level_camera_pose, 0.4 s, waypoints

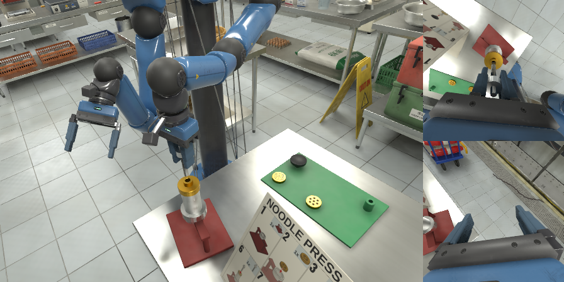R -356 444 535, -20 62 -76, -93 -35 -4, 94. L -110 459 494, 0 100 0, -79 0 61, 27. Base. Camera 780, -6 63 77, 100 9 0
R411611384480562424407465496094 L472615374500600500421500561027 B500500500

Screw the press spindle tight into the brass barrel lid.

L472617374500600500421500561017
